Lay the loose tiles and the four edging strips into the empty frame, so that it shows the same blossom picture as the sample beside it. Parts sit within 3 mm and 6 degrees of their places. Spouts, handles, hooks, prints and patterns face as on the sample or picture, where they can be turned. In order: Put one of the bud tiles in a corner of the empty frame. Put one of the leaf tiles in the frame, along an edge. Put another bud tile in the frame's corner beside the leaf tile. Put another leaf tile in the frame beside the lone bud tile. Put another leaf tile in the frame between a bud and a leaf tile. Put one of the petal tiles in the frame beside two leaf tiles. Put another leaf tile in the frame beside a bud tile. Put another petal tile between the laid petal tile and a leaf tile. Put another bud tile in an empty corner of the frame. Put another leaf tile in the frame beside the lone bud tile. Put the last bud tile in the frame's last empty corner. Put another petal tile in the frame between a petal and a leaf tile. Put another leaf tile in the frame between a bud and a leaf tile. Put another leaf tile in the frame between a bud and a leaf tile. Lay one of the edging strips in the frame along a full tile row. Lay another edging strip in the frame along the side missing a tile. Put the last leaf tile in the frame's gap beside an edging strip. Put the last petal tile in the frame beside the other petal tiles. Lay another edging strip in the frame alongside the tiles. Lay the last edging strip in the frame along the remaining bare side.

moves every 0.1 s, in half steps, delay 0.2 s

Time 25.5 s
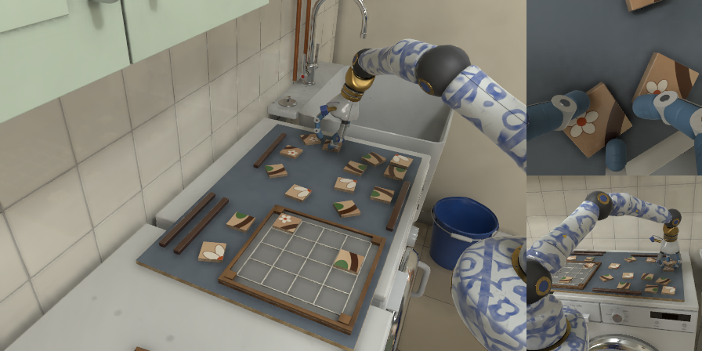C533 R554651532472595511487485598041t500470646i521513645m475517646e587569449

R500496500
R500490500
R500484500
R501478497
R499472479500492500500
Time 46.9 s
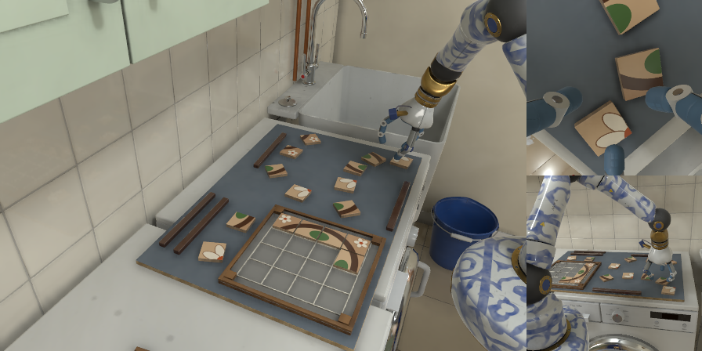C533 R596642506474595515507486599057t500463646i531518647m468519647e602538429

hold
hold
hold
R498506501502502499500
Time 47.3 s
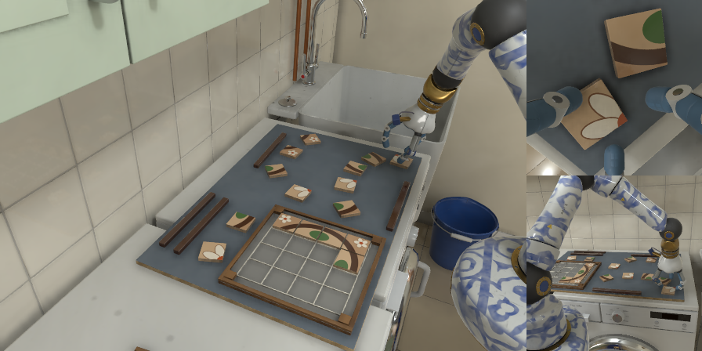C533 R600649511474595516507486599057t500463646i531518647m468519647e601542436

R497510499e488508500
R497512499502502499500
R499510498t500502500i497498500m502499500
Rt500508500i495497500m507496500
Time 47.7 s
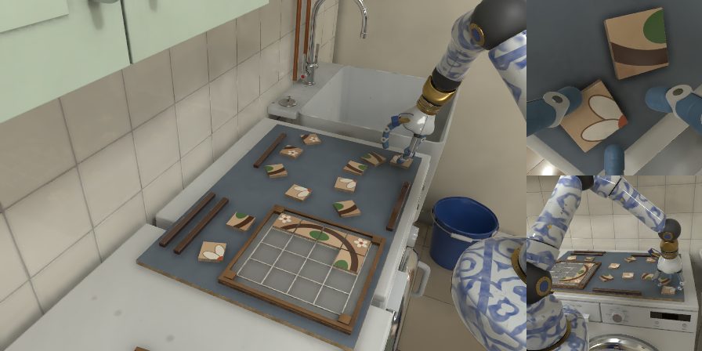C533 R599650511475595517508485599057t500463646i531518647m468519647e600543436

R500502500t500510500m509494500
Rt500505500i495497500m504497500
Rt500505500i495497500m500499500
Rt500502499i497499499m504498498
